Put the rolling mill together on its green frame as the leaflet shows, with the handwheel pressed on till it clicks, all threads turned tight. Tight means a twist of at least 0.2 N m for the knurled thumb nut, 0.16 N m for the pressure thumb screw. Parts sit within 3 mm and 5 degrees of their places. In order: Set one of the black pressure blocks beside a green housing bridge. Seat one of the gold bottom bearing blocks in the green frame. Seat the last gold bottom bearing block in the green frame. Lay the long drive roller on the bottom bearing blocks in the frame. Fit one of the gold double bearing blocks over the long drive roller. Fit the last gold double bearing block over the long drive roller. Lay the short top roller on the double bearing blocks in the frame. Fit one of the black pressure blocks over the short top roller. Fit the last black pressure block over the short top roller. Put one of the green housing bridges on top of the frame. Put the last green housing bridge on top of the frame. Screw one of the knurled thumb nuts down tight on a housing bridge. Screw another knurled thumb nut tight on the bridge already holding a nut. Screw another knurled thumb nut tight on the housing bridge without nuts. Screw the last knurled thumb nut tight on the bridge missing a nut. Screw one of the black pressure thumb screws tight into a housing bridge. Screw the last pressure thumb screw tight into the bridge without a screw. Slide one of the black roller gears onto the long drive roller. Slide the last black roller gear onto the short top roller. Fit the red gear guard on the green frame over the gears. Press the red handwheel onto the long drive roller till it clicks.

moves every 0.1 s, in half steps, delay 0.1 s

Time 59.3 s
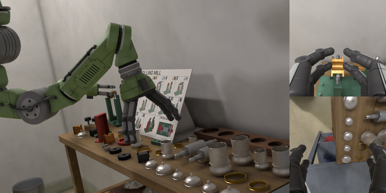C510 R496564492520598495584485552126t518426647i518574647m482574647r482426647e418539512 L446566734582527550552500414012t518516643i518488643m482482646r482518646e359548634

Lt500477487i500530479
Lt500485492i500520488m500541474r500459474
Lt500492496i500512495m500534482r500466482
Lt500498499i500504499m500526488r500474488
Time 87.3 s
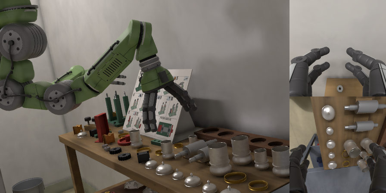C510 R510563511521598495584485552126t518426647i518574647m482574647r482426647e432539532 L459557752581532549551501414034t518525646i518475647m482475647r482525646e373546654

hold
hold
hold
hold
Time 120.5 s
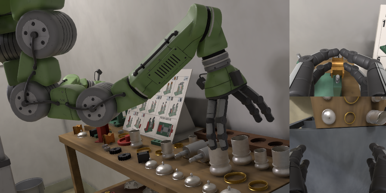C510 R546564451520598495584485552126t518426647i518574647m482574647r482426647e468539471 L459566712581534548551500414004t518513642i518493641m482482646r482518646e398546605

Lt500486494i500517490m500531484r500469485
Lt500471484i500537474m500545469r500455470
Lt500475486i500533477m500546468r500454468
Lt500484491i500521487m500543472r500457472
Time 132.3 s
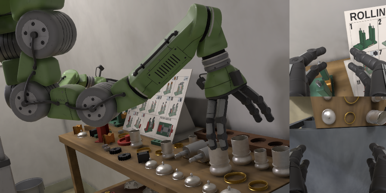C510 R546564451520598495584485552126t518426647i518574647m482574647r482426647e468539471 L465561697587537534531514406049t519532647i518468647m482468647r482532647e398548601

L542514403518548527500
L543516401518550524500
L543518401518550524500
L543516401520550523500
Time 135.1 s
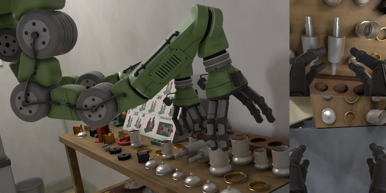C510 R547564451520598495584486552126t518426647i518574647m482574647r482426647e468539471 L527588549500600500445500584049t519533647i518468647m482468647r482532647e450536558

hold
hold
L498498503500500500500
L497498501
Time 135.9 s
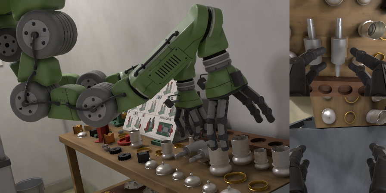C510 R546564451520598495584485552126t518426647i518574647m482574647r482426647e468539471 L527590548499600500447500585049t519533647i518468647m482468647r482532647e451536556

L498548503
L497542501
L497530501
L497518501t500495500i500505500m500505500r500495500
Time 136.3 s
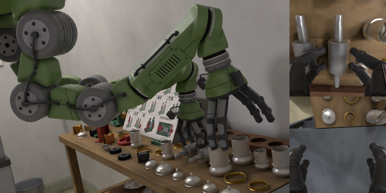C510 R547564451520598495584485552126t518426647i518574647m482574647r482426647e468539471 L527600548499600500447500585049t519533647i518468647m482468647r482532647e451540556

hold
L497500501t500495500i500505500m500505500r500495500
Lt500495500i500505500m500505500r500495500
Lt500493498i500510497m500510497r500490497
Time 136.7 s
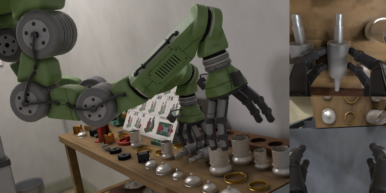C510 R546564451520598495584485552126t518426647i518574647m482574647r482426647e468539471 L527602549499600500447500585041t519528647i518472647m482472647r482528647e451541556

Lt500479492i500530488m500530488r500470488
Lt500467484i500546475m500546475r500454475
Lt500464482i500549471m500549471r500451471
Li500548472
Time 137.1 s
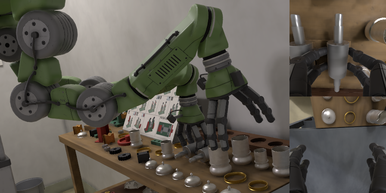C510 R547564451520598495584486552126t518426647i518574647m482574647r482426647e468539471 L527602549499600500447500585036t519525646i518474646m482474646r482525646e451541556

L497494501
L497488501r500453472
L497478501i500549472
L500460500
L500442500
L498428499
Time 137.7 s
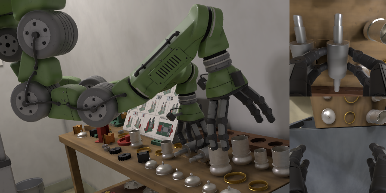C510 R547564451520598495584486552126t518426647i518574647m482574647r482426647e468539471 L527599549499600500447500585036t519525646i518474646m482474646r482525646e450540556

L497432501
L497450501
hold
hold
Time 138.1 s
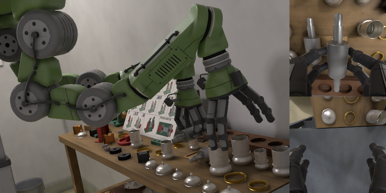C510 R546564451520598495584485552126t518426647i518574647m482574647r482426647e468539471 L527588548500600500447500585036t519525646i518474646m482474646r482525646e451535556

hold
L496470502
L494448505501502498500
L492430516501506498500
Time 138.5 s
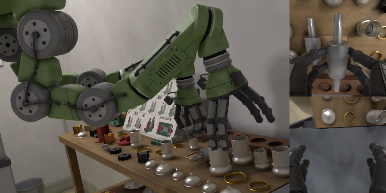C510 R547564451520598495584486552126t518426647i518574647m482574647r482426647e468539471 L527586549499600500447500585036t519525646i518474646m482474646r482525646e451534556

L484424530500512500500
L477426555500520500500
L471438575500528500500
L466452588499532502500
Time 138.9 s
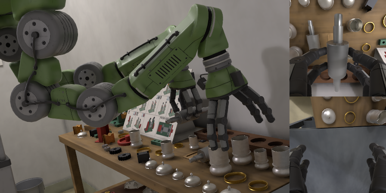C510 R547564451520598495584485552126t518426647i518574647m482574647r482426647e468539471 L525572555500600500454500589036t519525646i518473646m482474646r482525646e449528559

L465462595499534502500e480480540
L461470597502536501500
L461472597502538501500
L461476597500538500500
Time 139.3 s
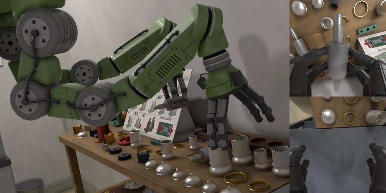C510 R547564451520598495584486552126t518426647i518574647m482574647r482426647e468538471 L518565575500600500478500598036t519525646i518474646m482474646r482525646e444526567

L462474598500536500500
L461476599502536501500
L462474598502536501500
L461476597500536500500
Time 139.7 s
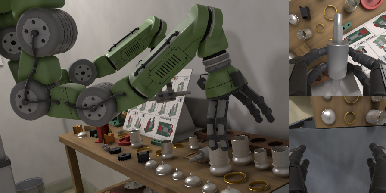C510 R547564451520598495584485552126t518426647i518574647m482574647r482426647e468539471 L511561596500600500506500600036t519525646i518474646m482474646r482525646e441525576

L461474597500536500500
L462474595503536499500
L462474595503536499500
L462476595500536500500
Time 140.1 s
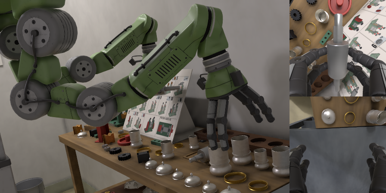C510 R547564451520598495584485552126t518426647i518574647m482574647r482426647e468539471 L503557617500600500532500595036t519525646i518474646m482474646r482525646e438522585

L462474595500536500500
L462474595503536499500
L460474594503536499500
L460474594501536498500
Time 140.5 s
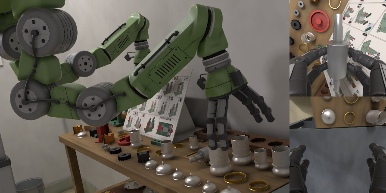C510 R547564451520598495584485552126t518426647i518574647m482574647r482426647e468539471 L496553638500600499557501582036t519525646i518474646m482474646r482525646e437518595

L463474593501536498500
L464474592503536499500
L465474587503534499500
L470476572503528499500
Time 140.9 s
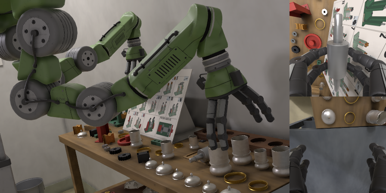C510 R546564451520598495584485552126t518426647i518574647m482574647r482426647e467539471 L488550658500600499577501564036t519525646i518474646m482474646r482525646e437514607

L478480550503520499500
L487486523501510498500
L495488504
L499490494503500499500
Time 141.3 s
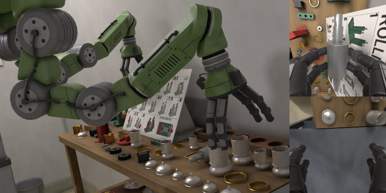C510 R546564451520598495584486552126t518426647i518574647m482574647r482426647e467539471 L483548671500600499586501551036t519525646i518474646m482474646r482525646e437512615

hold
Le499466494
Le498464496
Le498464496
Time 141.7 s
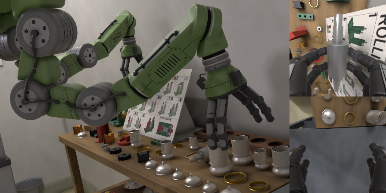C510 R546564451520598495584486552126t518426647i518574647m482574647r482426647e467539471 L484547671500600500586500551036t519525646i518474646m482474646r482525646e437513615

hold
hold
B500503500
B500511500
B500522500
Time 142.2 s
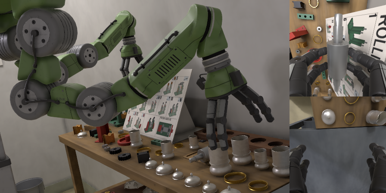C510 R546564452520598495584486552126t518426647i518574647m482574647r482426647e467539471 L483547671500600501586500551036t519525646i518474646m482474646r482525646e437513615

B500534501
B500545501
L490496510498500499500 B500553501
B500557501
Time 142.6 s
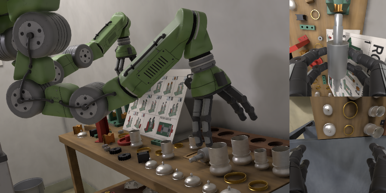C510 R538564465520598495584486552126t518426647i518574647m482574647r482426647e460538483 L475547685500600501586500551036t519525646i518474646m482474646r482525646e430513627

B500559501
B500559501
B499555501
B499550501
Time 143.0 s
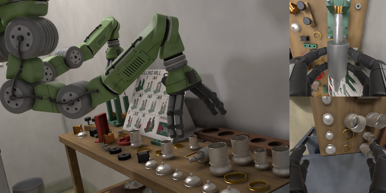C510 R525564488520598495584486552126t518426647i518574647m482574647r482426647e448539505 L461548708500600500586500551036t519525646i518474646m482474646r482525646e417512649

B500542501
L498488492 B500533501
B500521500
B500510500
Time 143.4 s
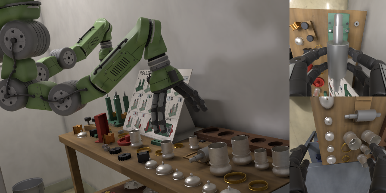C510 R516563504520598494584486552126t518426647i518574647m482574647r482426647e438539521 L451548723500600500586500552036t519525646i518474646m482474646r482525646e407512665

hold
hold
hold
hold
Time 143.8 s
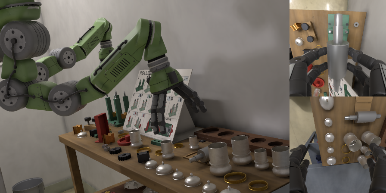C510 R516564503520598495584486552126t518426647i518574647m482574647r482426647e437539523 L452547722500600500586500551036t519525646i518474646m482474646r482525646e405512667

hold
hold
hold
hold
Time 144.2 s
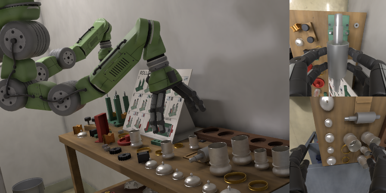C510 R516564504520598495584486552126t518426647i518574647m482574647r482426647e437539523 L451548723500600500586500552036t519525646i518474646m482474646r482525646e405512667

hold
L500510493
L501532491e499526494
L502554489e500534490
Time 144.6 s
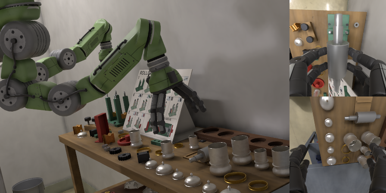C510 R516564504520598495584485552126t518426647i518574647m482574647r482426647e437539523 L452550722500600500586500552036t519525646i518474646m482474646r482525646e405514667

L504562491500502500500
L503562492e497538491
L502552494e497528491
L499546494
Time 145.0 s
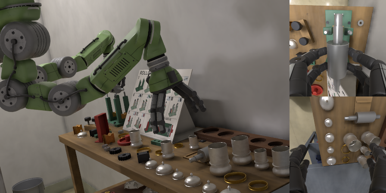C510 R516564504520598495584486552126t518426647i518574647m482574647r482426647e437539523 L453565721499600500586501551036t519525646i518474646m482474646r482525646e405522665

L499546494
L498544496
L498546496
L497546498
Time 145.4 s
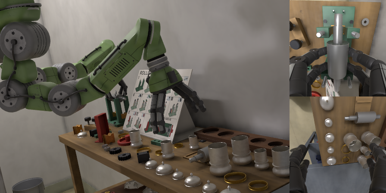C510 R516564504520598495584486552126t518426647i518574647m482574647r482426647e437539523 L453576721499600500586501551036t519525646i518474646m482474646r482525646e404529664

L497544498
L498532496
L498520496
L499506497
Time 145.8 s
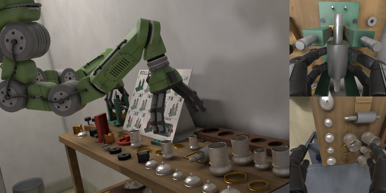C510 R516564504520598495584486552126t518426647i518574647m482574647r482426647e437539523 L453587721499600500586501551036t519525646i518474646m482474646r482525646e403535663

hold
hold
L498490496
hold
L496492499503500499500
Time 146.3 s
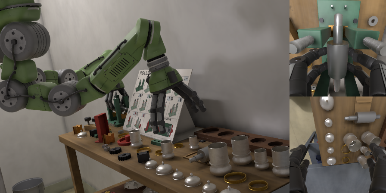C510 R516564504520598495584486552126t518426647i518574647m482574647r482426647e437539523 L453588721500600500586500551036t519525646i518474646m482474646r482525646e403536663

L496492502
hold
hold
L497492498
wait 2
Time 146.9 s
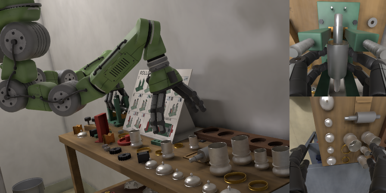C510 R516564504520598495584486552126t518426647i518574647m482574647r482426647e437539523 L452588722500600501586500551036t519525646i518474646m482474646r482525646e403536663

hold
hold
L497488498
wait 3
L499496497
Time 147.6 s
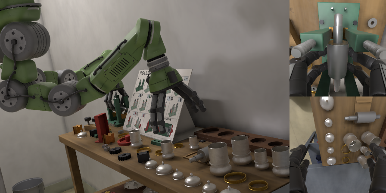C510 R516564504520598495584486552126t518426647i518574647m482574647r482426647e437539523 L452588722500600501586500551036t519525646i518474646m482474646r482525646e403536663

L499502497
L498506499
L498504499
hold
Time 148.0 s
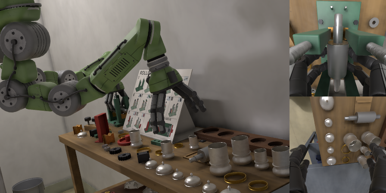C510 R516564504520598495584486552126t518426647i518574647m482574647r482426647e437539523 L452590722500600501586500551036t519525646i518474646m482474646r482525646e403537663

L498492496
hold
hold
L498498499498498499500
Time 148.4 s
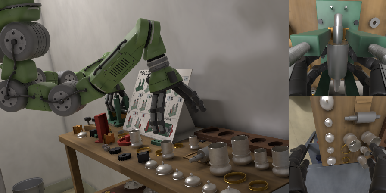C510 R516564504520598495584486552126t518426647i518574647m482574647r482426647e437539523 L452591722500600501586500551036t519525646i518474646m482474646r482525646e402537662

L497506498
L497508498
L497504498
hold
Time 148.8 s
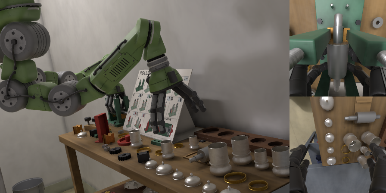C510 R516564504520598495584486552126t518426647i518574647m482574647r482426647e437539523 L452593722500600500586500552036t519525646i518474646m482474646r482525646e402538663

hold
L498492496
hold
L498498496t499473489i501539481m501539481r501462482
Lt500491497i500515496m500515496r500486496
Lt500501500i500500501m500500501r500500501
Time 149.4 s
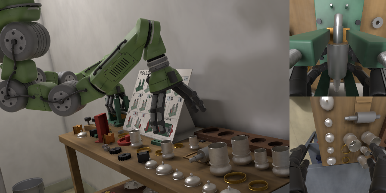C510 R516564504520598495584486552126t518426647i518574647m482574647r482426647e437539523 L452594722500600500586500551036t519525646i518474646m482474646r482525646e402538663

Lt500501500i500499500m500499500r500501500
Lt500501500i500498500m500498500r500501500
Lt500501499i500498499m500498499r500501499
L498496499t500504500i500495500m500495500r500505500
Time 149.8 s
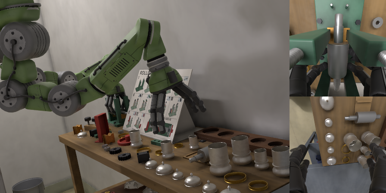C510 R516564504520598495584485552126t518426647i518574647m482574647r482426647e437539523 L452593722500600500586500552042t519529646i518471646m482471647r482529647e402538663

L497476498t500506500r500506500
L497454498t500504501r500504500
L498432499r500502500e505474506
L498418499e509466511
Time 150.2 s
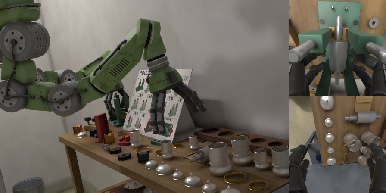C510 R516564504520598495584485552126t518426647i518574647m482574647r482426647e437539523 L452587722500600500586500552051t519534646i518467646m482467647r482534646e402537663

L498410499
L498414499
L497426498
L492440494497496501500t500497500i500503500m500503500r500497500
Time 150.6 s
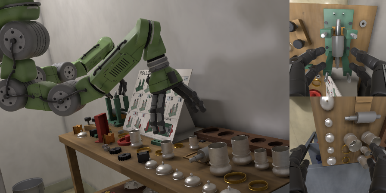C510 R516564504520598495584485552126t518426647i518574647m482574647r482426647e437539523 L452569722500600501586499552051t519534647i518467646m482467647r482534646e404528664

L478464483497486501500t500495500i500505500m500505500r500495500
L463486470500474500500t500495500
L443508456500462500500t500495500i500505500m500505500r500495500
L428520446499450502500t500497499i500504499m500505499r500495499
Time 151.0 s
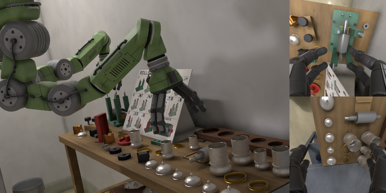C510 R516564504520598495584486552126t518426647i518574647m482574647r482426647e437539523 L447563717501600501578499563042t519529647i518471646m482471647r482530646e401524662

L420528440497440501500t500488497i500517496m500517496r500483496
L417532441497434501500t500498500i500503500m500503500r500497500
L413536446498428503500t500492498i500511497m500511497r500489497
L413538450498422503500t500505502i500493502m500493502r500507502
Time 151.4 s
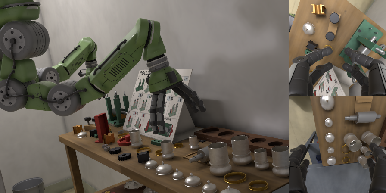C510 R516564503520598495584485552126t518426647i518574647m482574647r482426647e437539523 L430569705501600501543499590026t519522645i518480645m482480645r482520645e387530648

Re502498501 L415542461497414501500e445530446
L418544471497410501500
L424544484496408502500
L433544498499408502500m500498500
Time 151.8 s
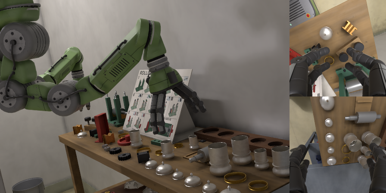C510 R516564504520598495584486552126t518426647i518574647m482574647r482426647e437538523 L412577698501600501480500598035t519525647i518475646m482475646r482525646e375536635

L442546514499410502500
L453542526499414502500
L464534528500428500500
L475524526502446501500
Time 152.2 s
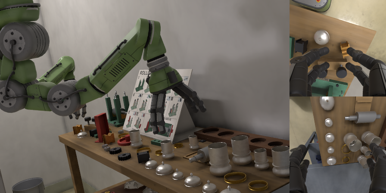C510 R516564504520598495584485552126t518426647i518574647m482574647r482426647e437538523 L401587702500600499424500566035t519526647i518474646m482474646r482526646e370538633

L485512514502470501500
hold
hold
hold
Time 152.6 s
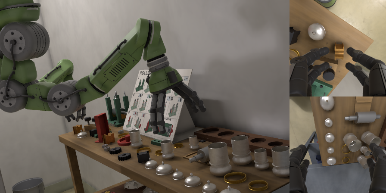C510 R516564504520598495584485552126t518426647i518574647m482574647r482426647e437538523 L399589704500600500413500550035t519526647i518474646m482474646r482526646e370538634

hold
hold
L499502502
hold
hold
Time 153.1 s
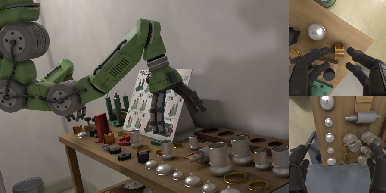C510 R516564504520598495584485552126t518426647i518574647m482574647r482426647e437538523 L399589704500600500414500550035t519526647i518474646m482474646r482526646e370538634

hold
L498514506
L498530511500498500500
L497536508
